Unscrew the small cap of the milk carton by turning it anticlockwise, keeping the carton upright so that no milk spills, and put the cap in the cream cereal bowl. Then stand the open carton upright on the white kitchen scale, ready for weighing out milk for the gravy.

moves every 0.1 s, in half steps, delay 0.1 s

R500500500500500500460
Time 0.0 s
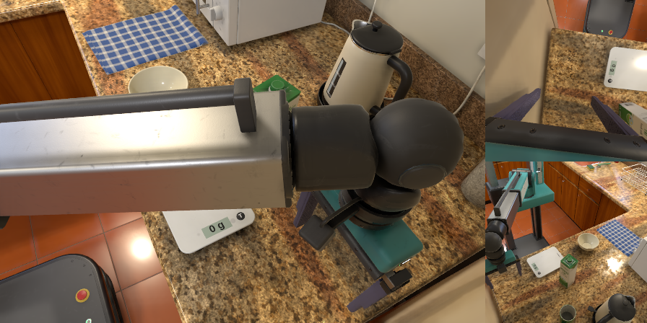C553 R537621296500600500455500589128e512556297

R497492518500500500460
R491482547500502500460
R486470576500498500500
R483462593500490500500
R481460599500486500460
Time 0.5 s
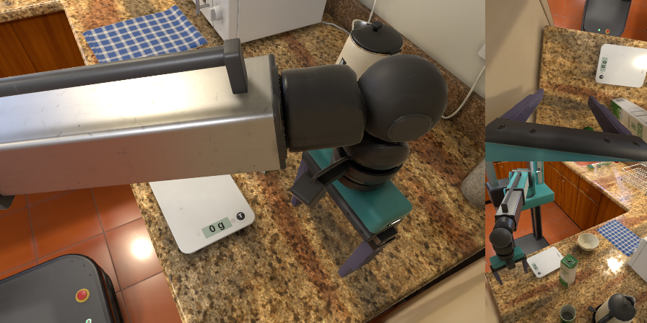C553 R534615310500600500452500588092e510551309

R482460602500486500460
R482460602502484501462
R482460602502484501500
R482460602502484501500
R481464604500484500500
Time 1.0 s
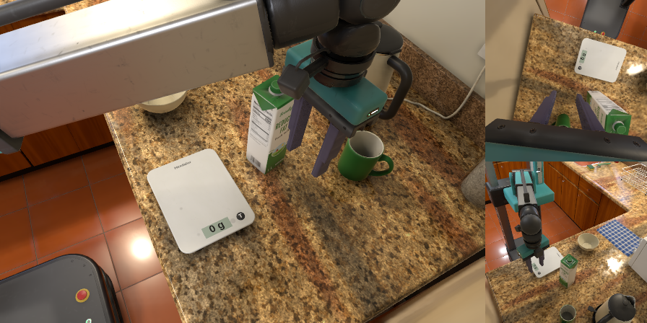C553 R529604338500600500440500580050e505541334

R481470604500484500500
R481476607502484501500
R482484602502484501500
R483494593500486500500
R485498577501488498500
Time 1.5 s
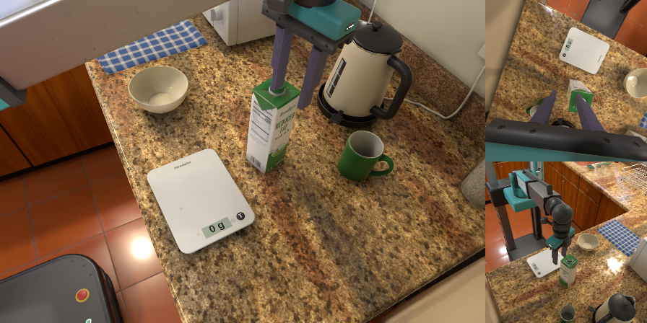C553 R524599365500600499429501571050e501537358

R490500559503492500500
R495500535502494501500
R498500513
hold
hold
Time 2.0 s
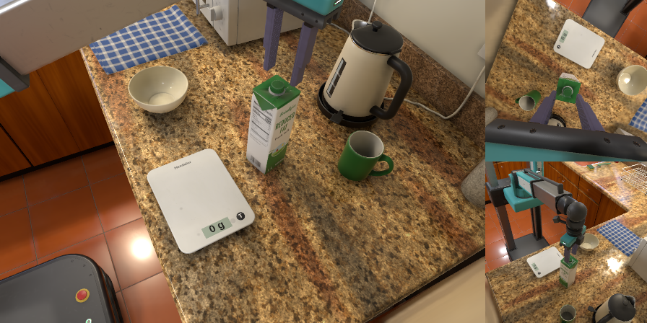C553 R522599374500600500426500567050e500536365

R500502500500502500494
R497518500
R494534501500502500500
R494536501500504500500
R497530500
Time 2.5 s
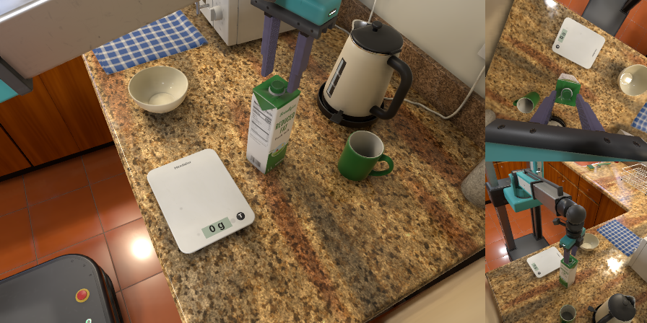C553 R521605374500600500427500569044e499541365

R500518500500502500500
R500506500
hold
R500498500500500500460
R500498500500500500460
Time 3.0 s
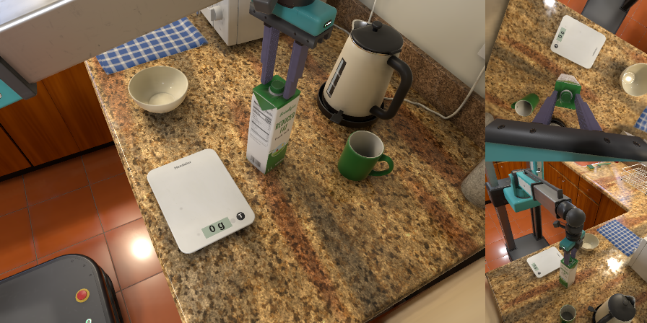C553 R521607374500600500428500569027e499543365

R500500500500500500474
hold
R500504500
R502520501
R502538501500498500500
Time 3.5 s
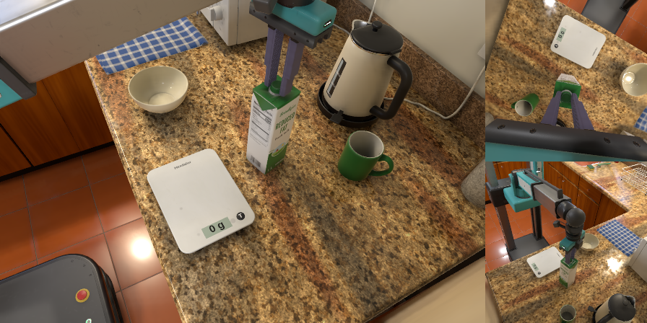C553 R521607374500600500428500569026e499544365

R503542502500488500500
R503544502499474502500
R504544501499446502500
R504542501499420502500
R504542501499408502500
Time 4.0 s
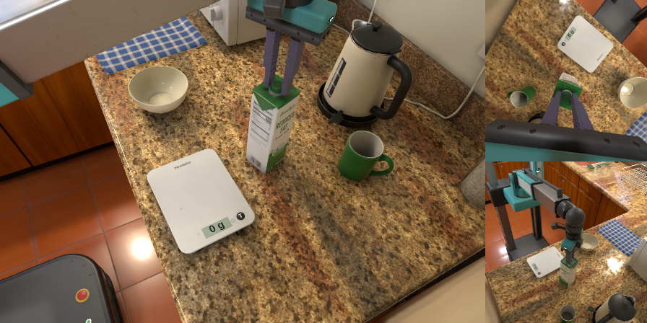C553 R521607374501600501408501540026e499544365

R504542501499406502500
R504542501499406502500
R504542501499408502500
R504542501499408502500
R504542501497408500500
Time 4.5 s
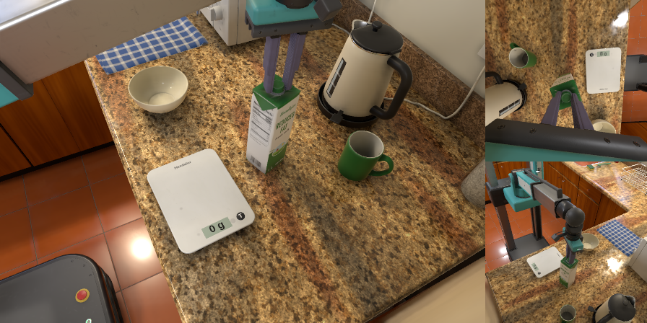C553 R521607374500600501409501458026e500544365

R504542501497408500500
R504542501499408502500
R504542501499408502500
R504542501499408502500
R504542501499408502500
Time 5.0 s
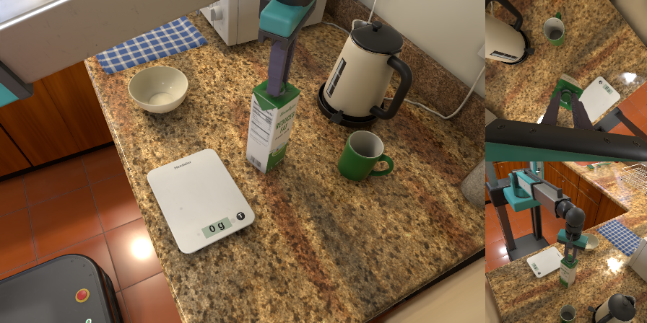C553 R521607374500600500471500404026e499544365

R504536501500414500500
R503518500500432500500
R503504500499454502512
R501502498500478500500
hold
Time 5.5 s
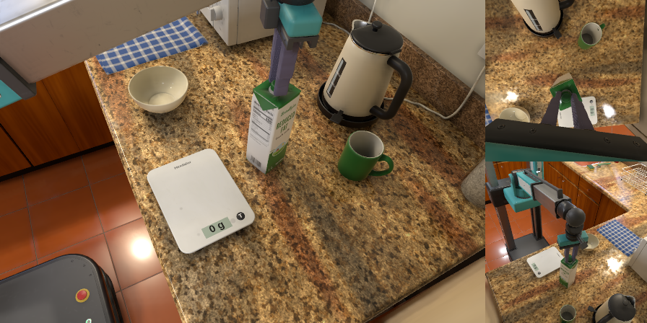C553 R521606374500600500523500403026e499543365

hold
R502502501
hold
R500500500500508500500
R500500500500532500500
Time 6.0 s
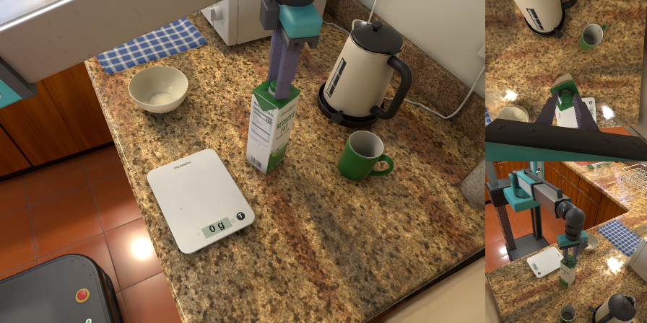C553 R521607374500600501521500402038e499543365

R500500500500558500500
R500500500500576500500
R500500500500586500500
R500500500500588500500
R500500500500588500500
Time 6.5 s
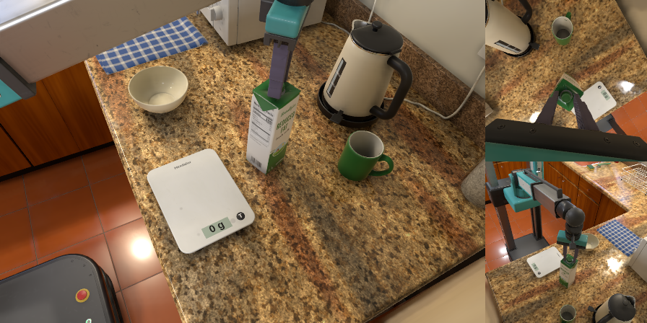C553 R521607374500600500454501411038e499543365

R500500500500588500500
R500500500499590502500
R500500500499590502500
R500502500500588500500
R500500500500588500500
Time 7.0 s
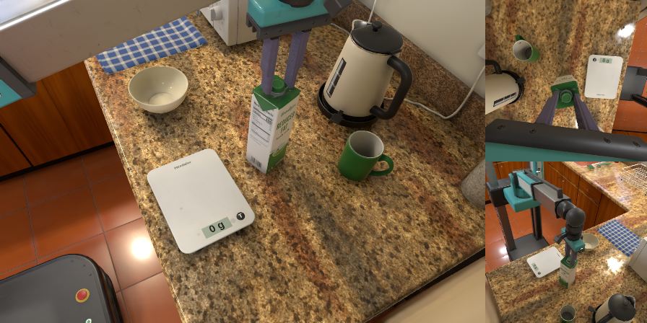C553 R521607374500600500403500474038e499543365

R500500500500590500500
R500500500500590500500
R500500500500588500500
R500500500500582500500
R500500500500572500500
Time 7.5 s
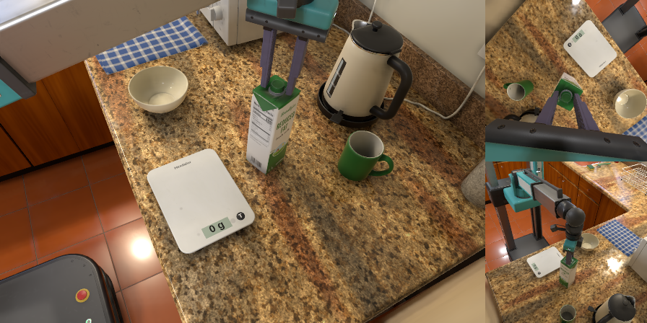C553 R521606374500600500415500552038e499543365

R500500500500548500500
R500500500500520500500
hold
hold
R502500501500500500462
hold
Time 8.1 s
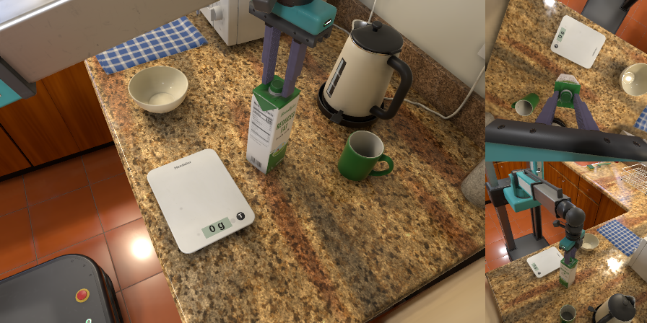C553 R521606374500600500428500569038e499543365

R500500500
hold
hold
hold
R500502500500496500500
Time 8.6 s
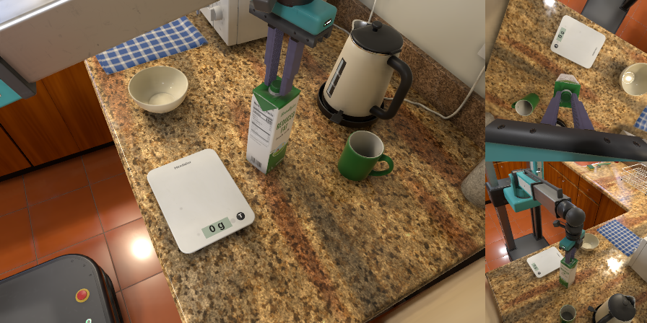C553 R521606374500600500428500569026e499543365

R500508500500488500500
R502514501500472500500
R502516501500444500500
R502516501500420500500
R502516501500410500500
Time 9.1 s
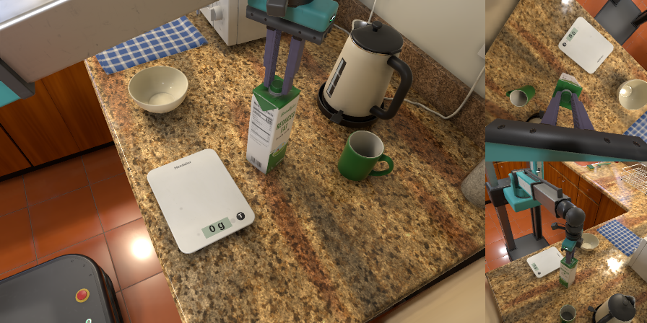C553 R521606374500600500407500537026e499543365

R502516501500408500500
R502516501500408500500
R502516501500408500500
R503516500500408500500
R503516500500406500500
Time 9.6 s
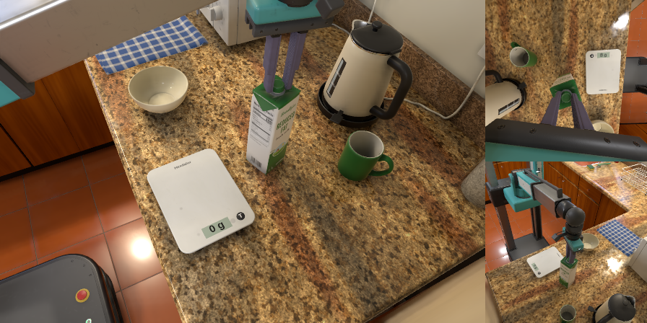C553 R521606374500600500410500456026e499543365

R503516500500406500500
R503516500500408500500
R503514500500408500500
R503514500500408500500
R504516501500408500500
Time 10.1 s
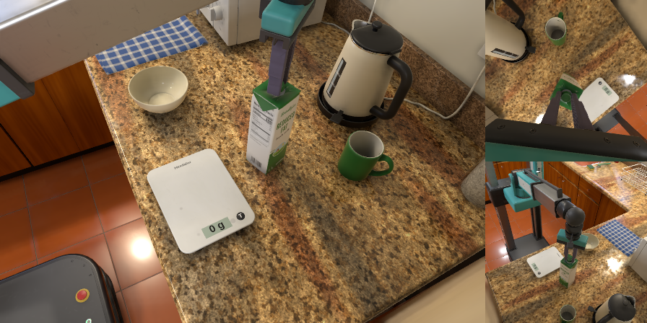C553 R521606374500600500474500403026e499543365

R502512501500418500500
R502506501500438500500
R502498501500460500500
R502490501
R500480500500494500500
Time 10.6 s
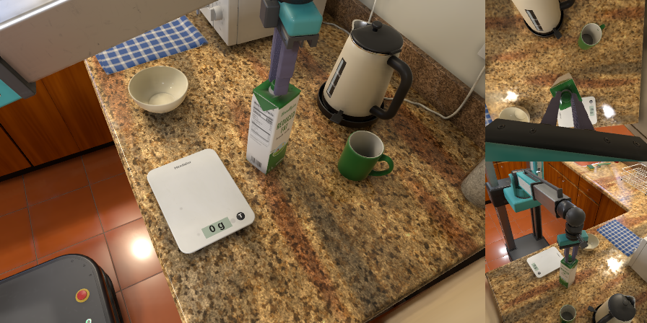C553 R521605374500600500523500403026e499542365

R500474500
R500478500
R500488500
hold
hold
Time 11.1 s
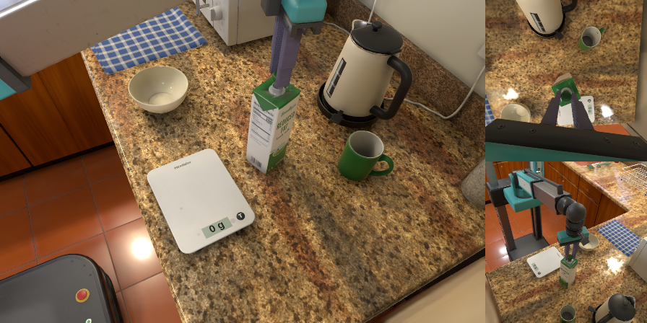C553 R521601374500600500523500403026e499538365

R474500516500504500500
R446502535500510500500
R424506549498514499500
R415512555500514500500
R411524557502516501500
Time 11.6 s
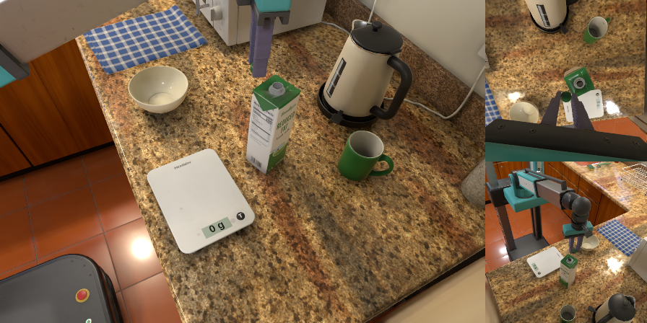C553 R507602383501600500515500401026e485540373

R412534556500516503500
R415542555499516502500
R418546555500516500500
R419548553502516501500
R419550553502516501500
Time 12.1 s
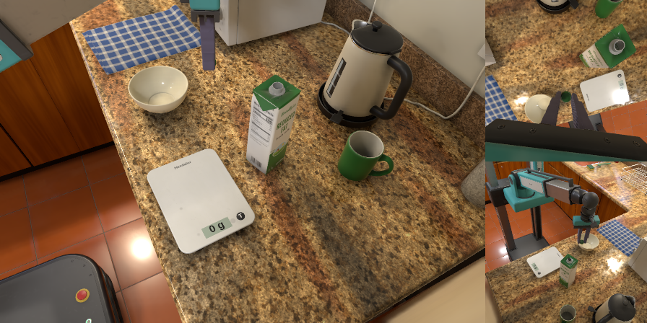C553 R484613398500600500499500400026e463550385

R419550553500516500500
R419550553500516500500
R419550553502516501500
R423554551502516501500
R433568543502516501500
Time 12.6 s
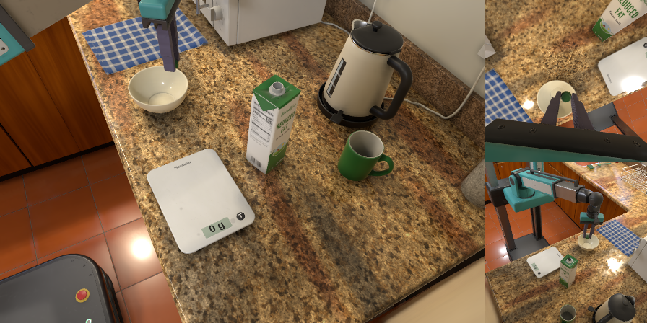C553 R462628412500600500484500401026e443563396

R446582535500516500500
R465594522500514500500
R485600511502510501500
R495592504502506501500
R500578500
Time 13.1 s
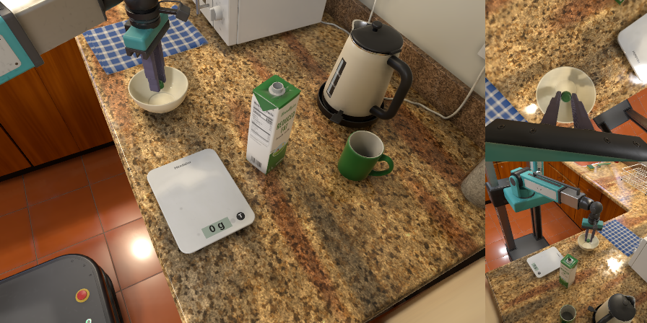C553 R453652418500600500473500404026e436583400

R500558500
R501538498
R500518500
hold
R500500500
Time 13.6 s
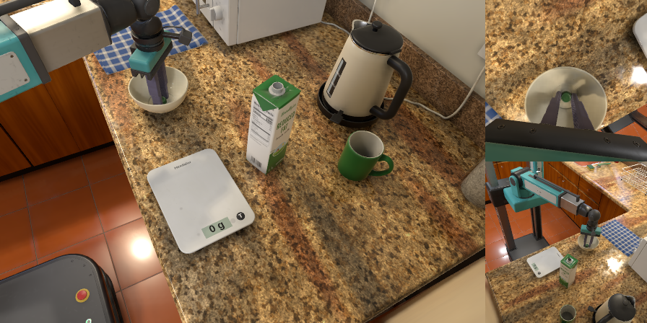C553 R453661418500600500473500404026e436591400

hold
R500500500500500500510
hold
hold
hold
R500496500
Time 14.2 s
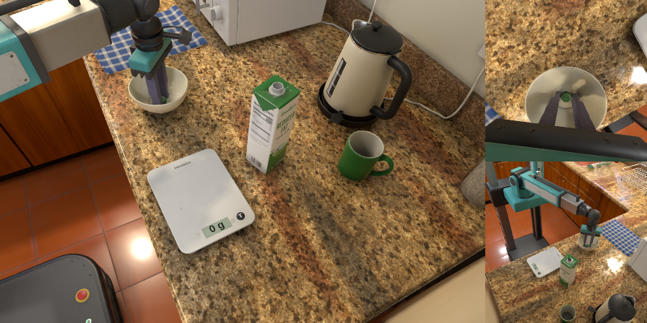C553 R453661418500600500473500404036e436591400

R500472500
R500444500500500500540
R501418498500504500540
R504402498500508500540
R516396492500510500522
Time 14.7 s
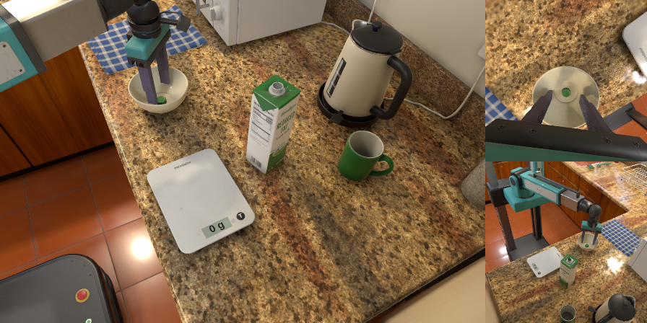C553 R453648417500600500471500404087e436577399

R528400481499512502500
R547414467499514502500
R565428460500516500500
R575440452500516500500
R580446449500514500500
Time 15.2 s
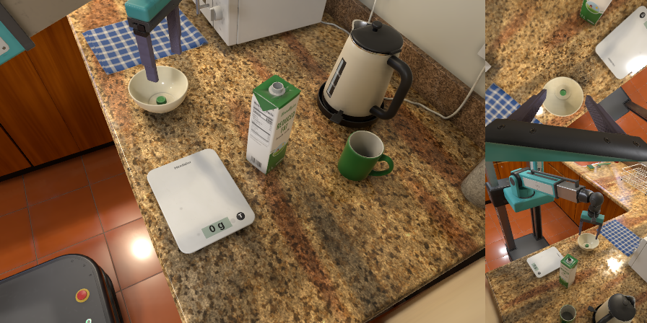C553 R465624410500600501459500409098e449558393

R581448447500514500500
R580448449498514499500
R580448449498514499500
R581448447498514499500
R581452447500514500500
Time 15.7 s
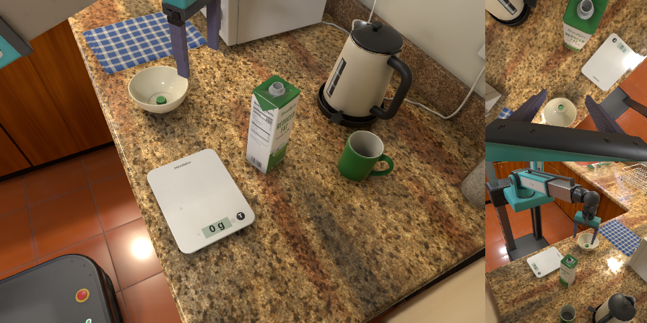C553 R487610396500600500448500415098e469545382

R584456447500514500500
R585466445498514499500
R588476444498516499500
R583486448500516500500
R575494452501514498500
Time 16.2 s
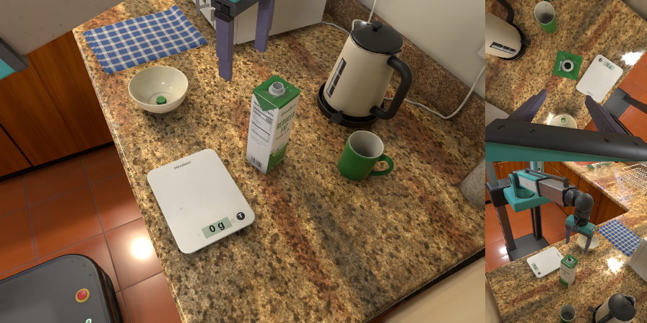C553 R510600381499600500436500423098e491538370

R558500463500512497500
R540500474498508499500
R519500487498504499500
R506500495
hold
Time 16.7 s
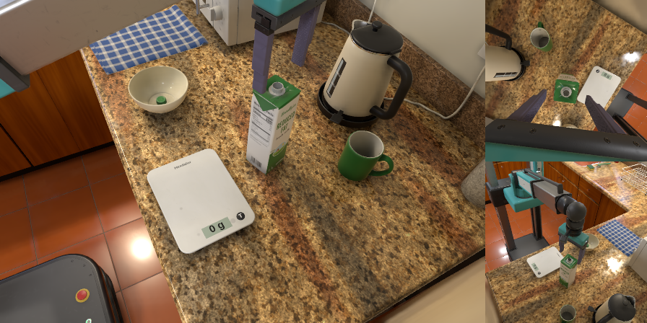C553 R521600374500600500430500428098e499537365

R499500502500500500500
R499506502
R500532500
R500562500500500500497
R502580501
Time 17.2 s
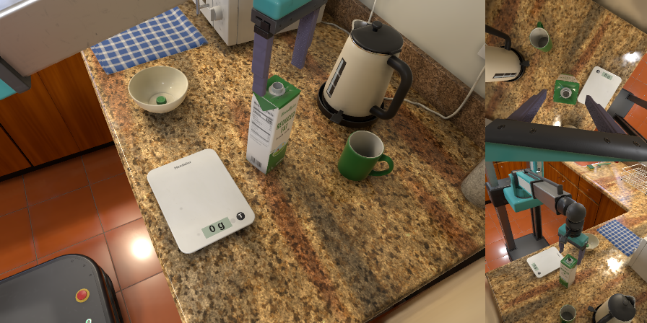C553 R521605374500600500430500428098e499543365

R502584501
R500568500500500500497
R500548500500500500497
R500524500500500500497
R500506500500500500497
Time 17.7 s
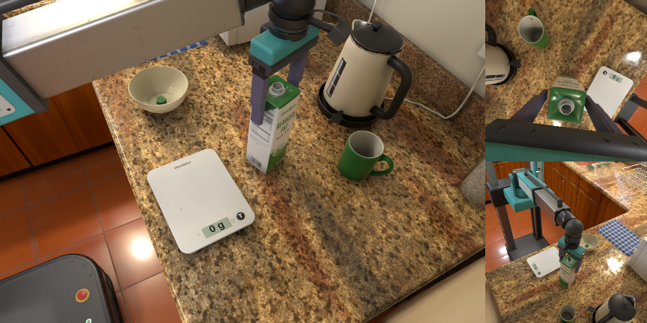C553 R521622374500600500430500428091e499557365

R500500500500500500497
R500500500500500500497
R500500500500500500497
R500498500500500500497
R500498500500500500497
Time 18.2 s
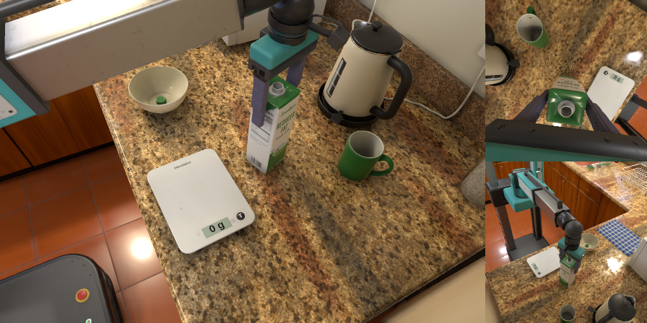C553 R521622374500600500430500428083e499557365

R500500500500500500497
R500500500500500500497
R500500500500500500497
R500500500500500500497
R500500500500500500497
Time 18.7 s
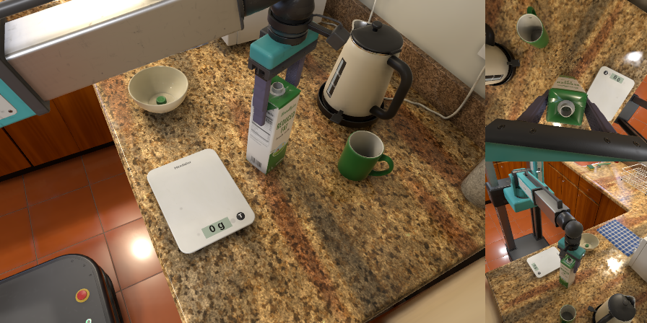C553 R521622374500600500430500428076e499557365

R500500500500500500497
R500500500500500500497
R500500500500500500497
R500500500500500500497
R500500500500500500497
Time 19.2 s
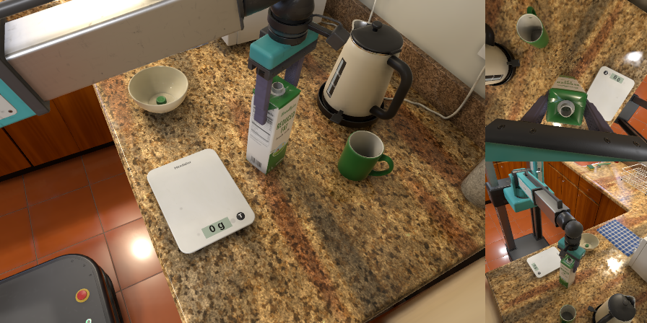C553 R521622374500600500430500428068e499557365

R502500501500500500497
hold
hold
R500500500501500498497
hold
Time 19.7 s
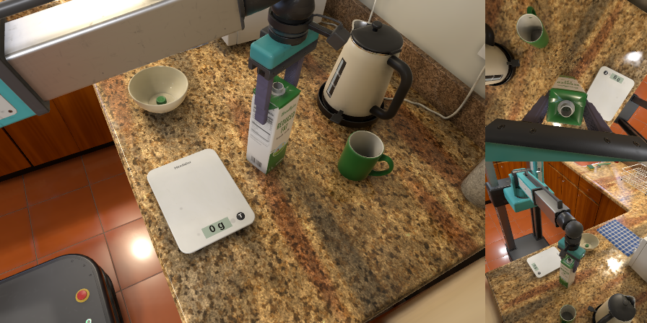C553 R521622374500600500430500428067e499557365

hold
hold
R502486501
R500472500
R496456499
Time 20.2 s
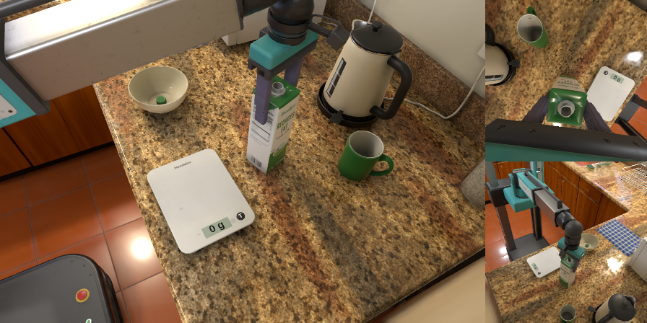C553 R522621374500600500430500428066e498555365

R492446497
R489454492
R487470491
R489484492
hold
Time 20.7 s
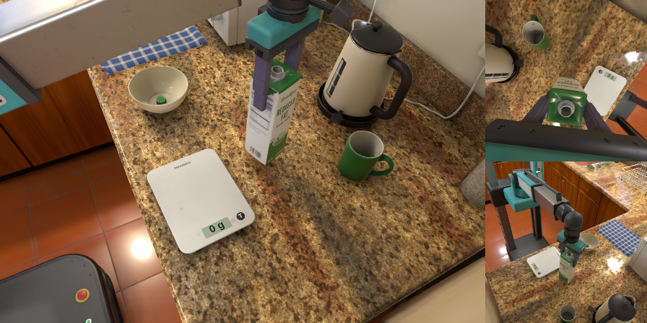C553 R519611372500600500430500428066e496547363

R500496500
hold
R497496498
R478496487
R456496472
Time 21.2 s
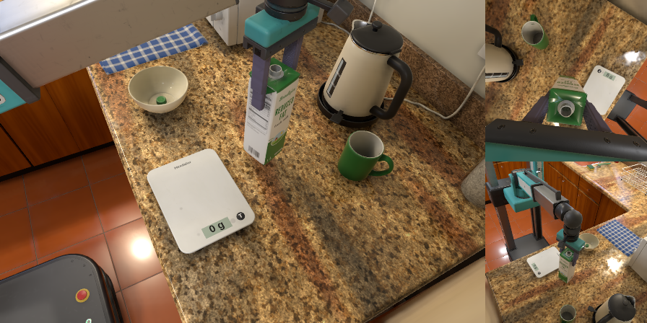C553 R518611372500600500430500428066e494547362

R432496457
R418496447
R410496444
R410498444499500502500
R415502447
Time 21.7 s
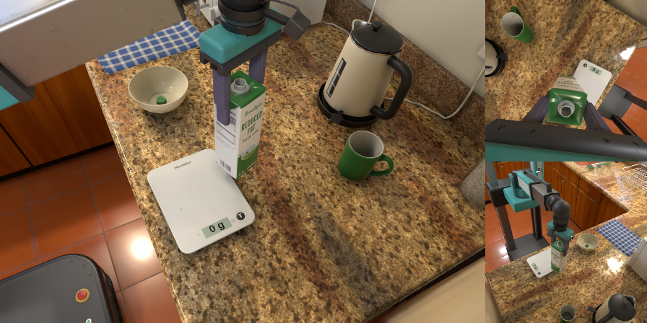C553 R498611359501600500430501428066e473548350

R426506453
R440514463
R456522472
R476526486
R492522494
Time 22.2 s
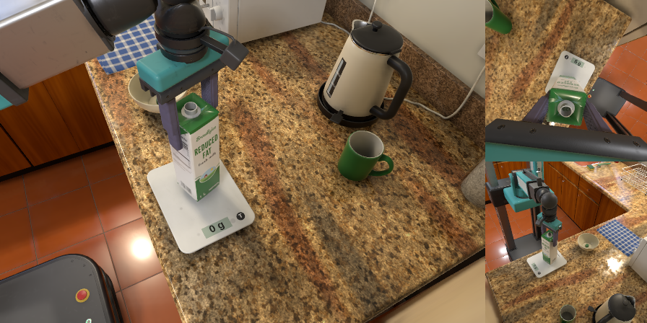C553 R482616349500600500430500428066e459554341

R500512500
hold
hold
R502504501500500500539
hold
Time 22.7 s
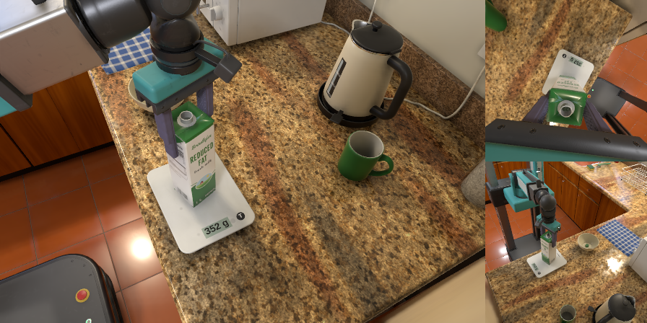C553 R481618349500600500430500428066e459555341

hold
hold
hold
hold
R500486500
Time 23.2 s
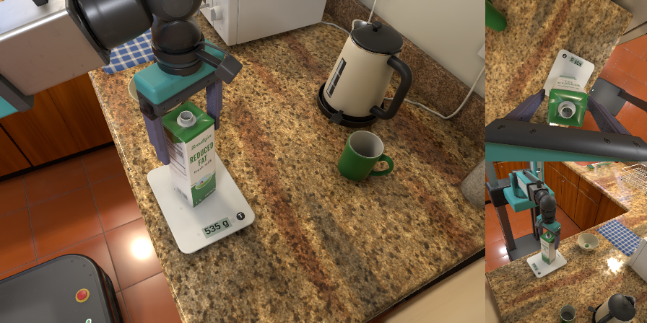C553 R482619349500600500430500428105e459555341

R500462500
R500434500
R500412500
R513410509
R536424523
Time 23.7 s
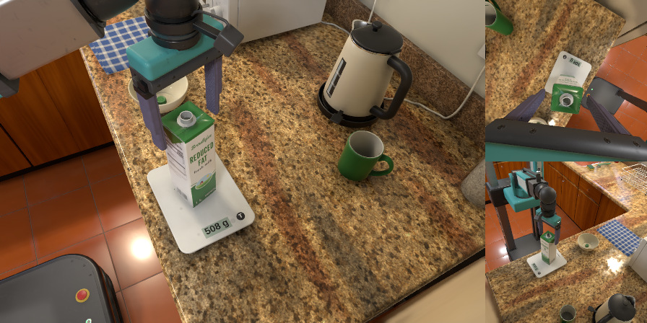C553 R482603349500600500430500428105e460540342

R555446534
R563470539
R560488537
R545496529
R529498518
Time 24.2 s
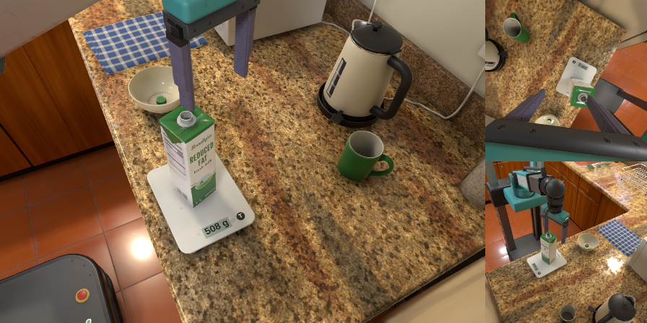C553 R496593358500600500430500428105e475532351

R511498508
hold
hold
hold
hold
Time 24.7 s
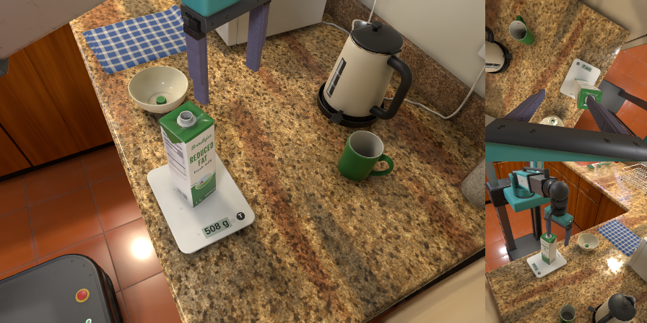C553 R498593359500600500430500428105e476532352

hold
hold
hold
hold
hold
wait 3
